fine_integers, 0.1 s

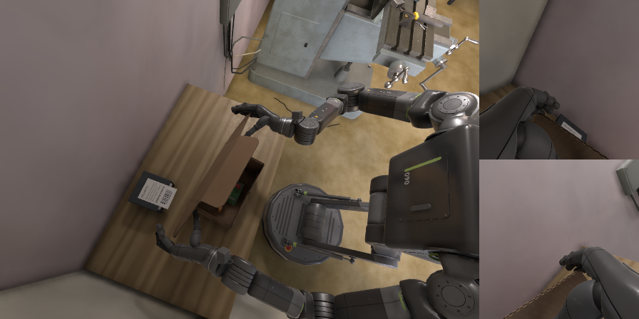R 569 -111 212, 78 54 -31, 56 -83 -3, 96, tips 15 -12 123, 21 106 124, 4 106 125, -13 107 122, -28 104 102. L 639 252 212, 61 -70 -38, -76 -65 0, 90, tips 15 6 124, 21 -99 125, 4 -99 125, -12 -100 121, -27 -99 105. Base. Camera 520 256 869, 1 -34 -94, -95 -30 10
56928,-11092,21212,-21927,-6412,-15756,9600,1514,-1225,12288,2096,10553,12419,425,10587,12536,-1292,10652,12202,-2777,10405,10239,63945,25217,21209,20750,-9508,13948,8972,1481,559,12439,2069,-9889,12505,411,-9936,12522,-1250,-10047,12125,-2742,-9922,10505,0,0,0

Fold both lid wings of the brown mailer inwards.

56543,-10138,21166,-22485,-5331,-16425,9600,1513,-1125,12335,2090,10545,12390,428,10602,12534,-1288,10650,12205,-2770,10356,10279,63299,24143,21139,21372,-8519,14552,8984,1473,560,12437,2074,-9945,12540,407,-9918,12523,-1257,-10059,12122,-2746,-9935,10502,2,-2,0
